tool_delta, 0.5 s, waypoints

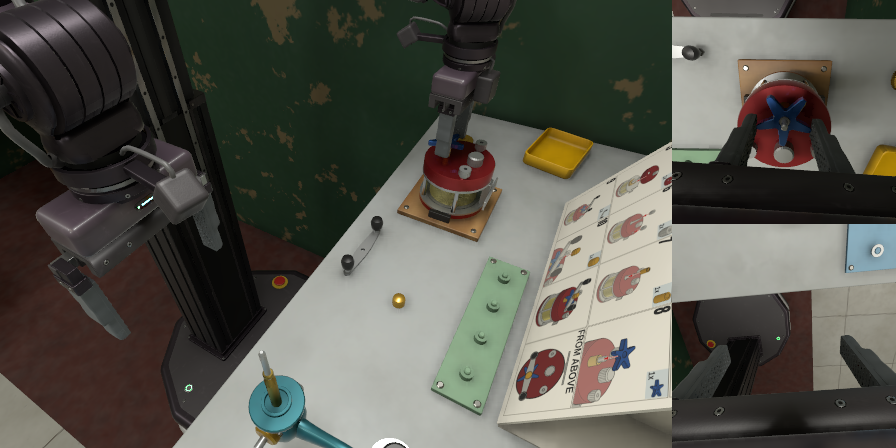R -172 312 250, 0 100 0, -51 0 -86, 110. L 170 363 556, 0 100 0, 58 0 82, 53. Base. Camera 489, -2 70 72, 100 3 0

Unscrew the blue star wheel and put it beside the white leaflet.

R500500500500500500500 L504506499500500369490
